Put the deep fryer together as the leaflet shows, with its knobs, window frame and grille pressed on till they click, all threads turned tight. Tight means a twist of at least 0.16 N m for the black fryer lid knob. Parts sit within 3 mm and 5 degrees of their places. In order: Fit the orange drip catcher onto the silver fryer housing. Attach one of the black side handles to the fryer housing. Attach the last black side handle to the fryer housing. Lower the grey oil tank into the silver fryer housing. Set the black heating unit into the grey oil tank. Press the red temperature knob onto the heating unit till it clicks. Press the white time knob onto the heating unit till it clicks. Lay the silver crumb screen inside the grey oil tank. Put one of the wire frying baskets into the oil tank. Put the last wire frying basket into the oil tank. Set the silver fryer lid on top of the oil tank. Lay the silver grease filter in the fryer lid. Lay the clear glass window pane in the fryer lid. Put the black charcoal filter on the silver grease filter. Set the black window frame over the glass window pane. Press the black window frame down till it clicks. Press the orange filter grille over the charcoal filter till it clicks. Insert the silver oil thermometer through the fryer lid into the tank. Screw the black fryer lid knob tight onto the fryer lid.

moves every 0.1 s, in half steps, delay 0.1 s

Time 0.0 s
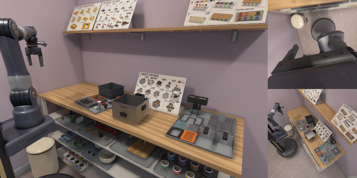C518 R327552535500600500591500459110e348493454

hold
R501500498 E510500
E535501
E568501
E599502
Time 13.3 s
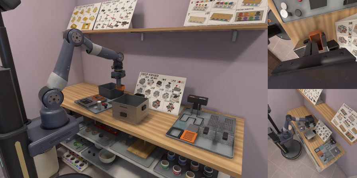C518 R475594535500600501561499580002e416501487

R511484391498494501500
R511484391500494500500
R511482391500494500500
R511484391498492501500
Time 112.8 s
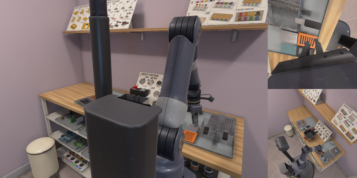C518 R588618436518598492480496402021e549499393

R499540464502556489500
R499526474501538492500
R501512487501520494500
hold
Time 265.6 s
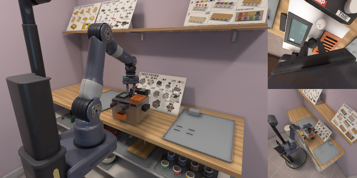C518 R499599515500600500600500497032e464498451

R501506494500616500500
R499506496500616500500
R499506496500614500500
R499506496500614500500
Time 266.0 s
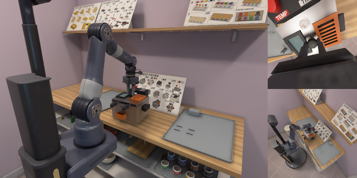C518 R499599515500600501562501422032e464498451

R499506496498614501500
R499506496501614502500
R499506496501616502500
R499506496501616502500
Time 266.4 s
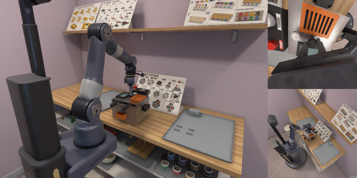C518 R499599515500600501481501402032e464498451

R499506496500616500500
R501506494500614500500
R501506494500614500500
R501506494500616500500
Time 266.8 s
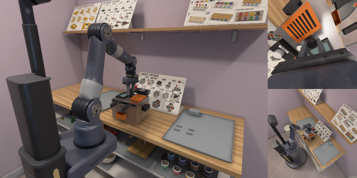C518 R499599515500600501413500451032e464498451

R501504494500616500500
R501500494500608500500
R501500494500566500500
R501500494500524500500
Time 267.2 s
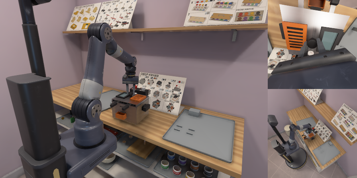C518 R499599515500600501402500520032e464498451

hold
hold
R500498497500500500500
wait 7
R500498497500500500510
hold
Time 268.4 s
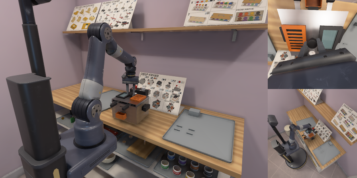C518 R499599515500600501402500522032e464498451

hold
hold
R500500500500490500500
R499500498500452500500
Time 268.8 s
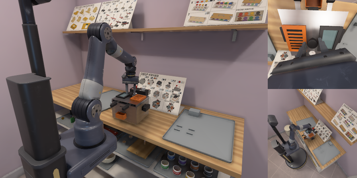C518 R499599515500600501402500521042e464498451

R500500497498412501500
R500500497500396500500
R500500497500394500500
R500498497500394500500
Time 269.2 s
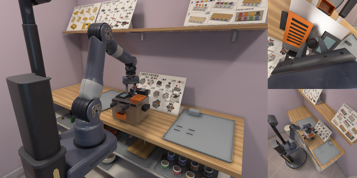C518 R499599515500600501409500458042e464498451

R502500499500394500500
R500500500500394500500
R499498498500392500500
R500498497500394500500
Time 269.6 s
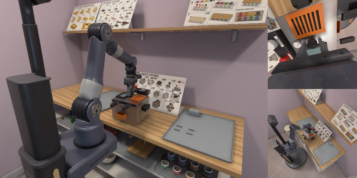C518 R499599515500600500468500405042e464498451

R500498497500394500500
R499500498500394500500
R500500500500392500500
R502498499500394500500
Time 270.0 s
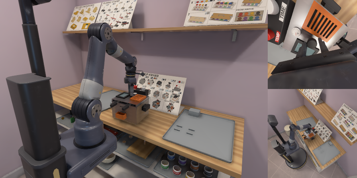C518 R499599514500600500547501412042e464498451

R500498497500394500500
R500498497500394500500
R499500498500394500500
R500500500500392500500
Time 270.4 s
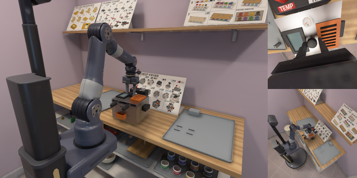C518 R499599514500600500596500473042e464498451

R502500499500392500500
R500498497500394500500
R500498497500394500500
R500498500500394500500
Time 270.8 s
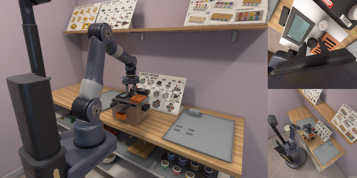C518 R499599514500600500585500552042e464498451

R500500500500394500500
R499500498502394499500
R500498497502394499500
R500498497500394500500
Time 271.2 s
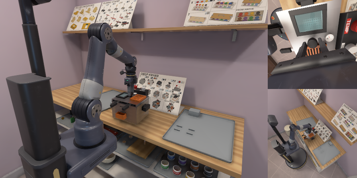C518 R499599515500600501520499598042e464498451

R500498497500394500500
R500498500500394500500
R500498500500402500500
R500500497500442500500
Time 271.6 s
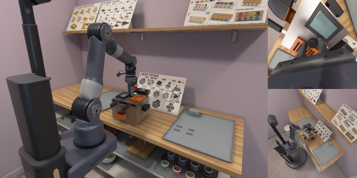C518 R499598515500600500443500582042e464498451

R500500497
hold
R500498500500500500500
hold
R500500497500500500460
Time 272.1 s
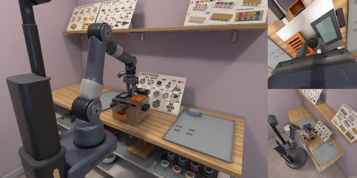C518 R499598515500600500431500572042e464498451

R500500497500500500460
R500500497500500500462
hold
hold
hold
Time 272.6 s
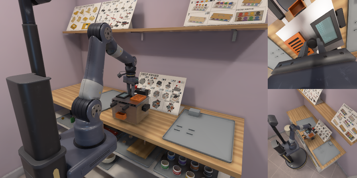C518 R499599515500600500431500572032e464498451

R500502497500546500500
R500504497500592500500
R500504497500606500500
R500506497500606500500
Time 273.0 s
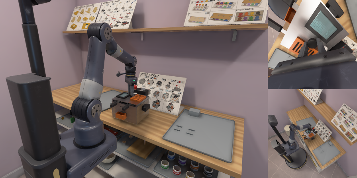C518 R499599515500600500477500597032e464498451

R500506497500608500500
R500506497500608500500
R499506496500608500500
R499506496500608500500
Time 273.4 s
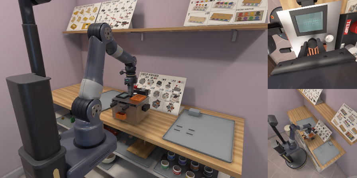C518 R499599515500600500556500583032e464498451

R499506496500608500500
R499506496500606500500
R499506496500608500500
R499506496500608500500
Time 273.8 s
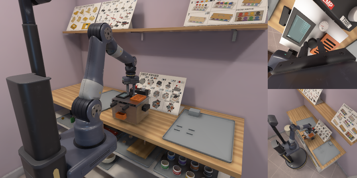C518 R499599515500600500599500517032e464498451

R499506496500608500500
R499506496500608500500
R499506496500608500500
R498506497500608500500
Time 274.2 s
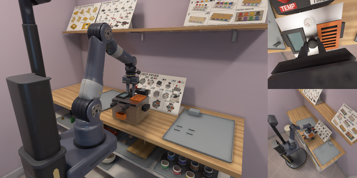C518 R499599515500600501580500440032e464498451

R498506497500608500500
R498506497500608503500
R498506497500608503500
R498506497500606500500
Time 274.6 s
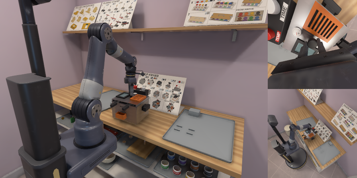C518 R499599515500600500511500401032e464498451

R498506497500608500500
R498506497501608502500
R499506498501606502500
R499506498500608500500
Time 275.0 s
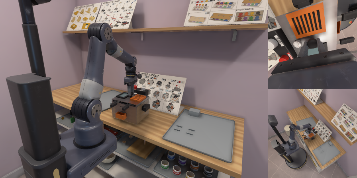C518 R499599515500600500435500424032e464498451

R499506498500608500500
R499506498500608500500
R499502498500608500500
R499500498500600500500
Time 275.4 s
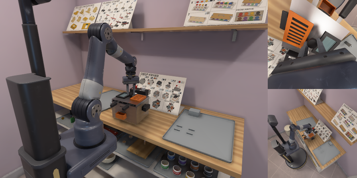C518 R499599515500600500400500495032e464498451

R499500498502562499500
R499500498500522500500
R499500498500504500500
hold
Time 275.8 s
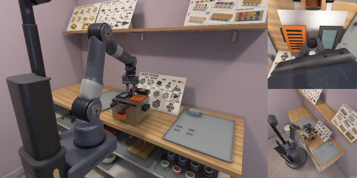C518 R499599514500600500403500523032e464498451

R500500500500500500510
hold
hold
R500498497
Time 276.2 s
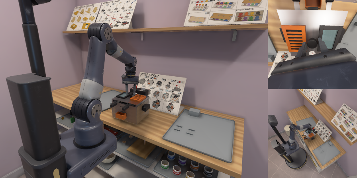C518 R499599515500600500403500524042e464498451

R500498497500492500500
R500500497500454500500
R502500499500414500500
R502500499500398500500
R499498498500394500500
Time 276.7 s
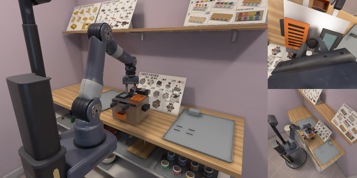C518 R499599515500600500402500480042e464498451

R499498498500392500500
R500500497500394500500
R502500499500394500500
R500498500500394500500
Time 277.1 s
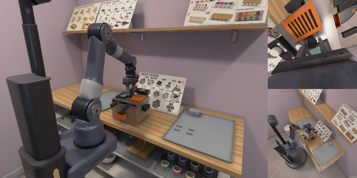C518 R499599514500600500448500415042e464498451

R499498498500394500500
R500500497500394500500
R500500497500392500500
R500500497498394501500
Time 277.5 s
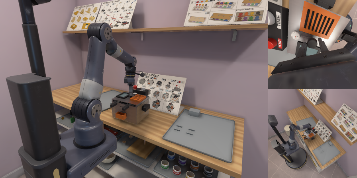C518 R499599515500600501526501403042e464498451

R500498500500394500500
R500498500500394500500
R500500497500392500500
R500500497500392500500
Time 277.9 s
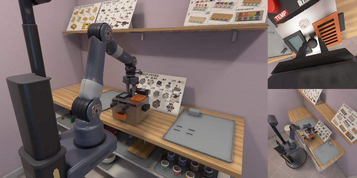C518 R499599515500600501588500453042e464498451

R500500497500394500500
R499498498500394500500
R500498500500394500500
R500498500500394500500
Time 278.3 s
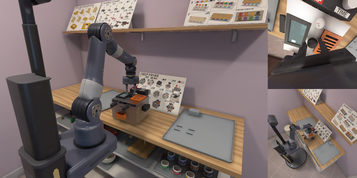C518 R499599515500600501595500532042e464498451

R500500497500392500500
R500500497500392500500
R502500499500392500500
R500498500502392499500
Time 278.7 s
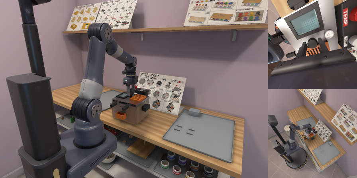C518 R499599514499600500541500591042e464498451

R499498498502394499500
R500500497500394500500
R500500497500394500500
R502498499500402500500
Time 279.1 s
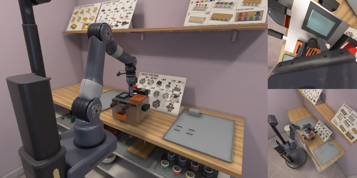C518 R499599515500600500462499592042e464498451

R499498498500438500500
hold
hold
hold
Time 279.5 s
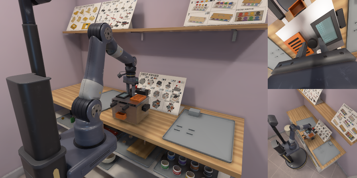C518 R499599515500600500430499572042e464498451

R502500499500500500460
R502500499500500500460
R502498499500500500463
hold
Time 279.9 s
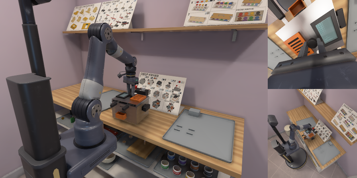C518 R499599515499600500430500572032e464498451

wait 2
R500502497502546499500
R500504497502590499500
R500504497500606500500
R500504497500608500500
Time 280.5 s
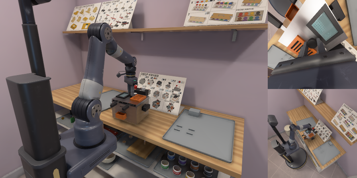C518 R499599515500600501467499594032e464498451

R500504497500608500500
R500504497500608500500
R500504497500606500500
R500504497500606500500
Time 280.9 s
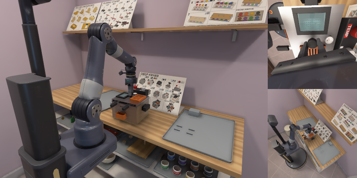C518 R499599515500600500547500589032e464498451

R500504497500608500500
R500506497500608500500
R500506497500608500500
R500506497500608500500
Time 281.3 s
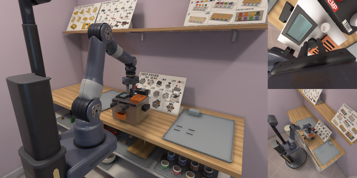C518 R499599515500600500596500527032e464498452

R500506497500606500500
R500506497500608500500
R500506497500608500500
R500506497500608500500
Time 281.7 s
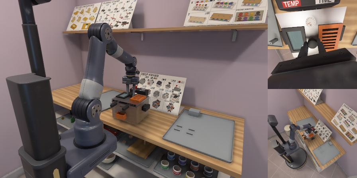C518 R499599515500600500586500448032e464498452

R500506497500608500500
R500506497500608500500
R499506498500608500500
R499506498500606500500
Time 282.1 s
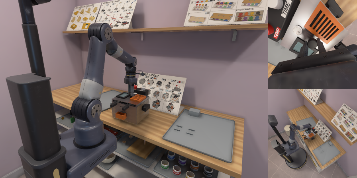C518 R499599515500600500520500402032e465498452

R499506498500608500500
R499506498500608500500
R499506498500606500500
R499506498500608500500
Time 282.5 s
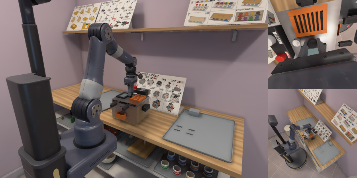C518 R499599515500600500443500418032e464498451

R499506498500608500500
R499506498500608500500
R499502498500608500500
R499500498500600500500
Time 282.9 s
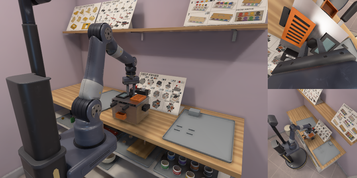C518 R499599515500600501401500485032e464498451

R499500498500562500500
R499500498500520500500
hold
hold
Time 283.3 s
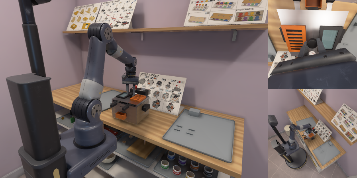C518 R499599515500600501403500523032e464498451

R500500497500500500510
hold
hold
hold
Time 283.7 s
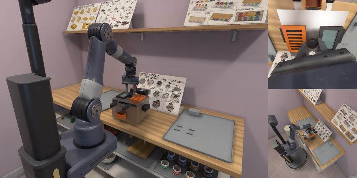C518 R499599514500600501403500523042e464498451

R500498500500476500500
R500498500500432500500
R499500498500402500500
R500500497500394500500
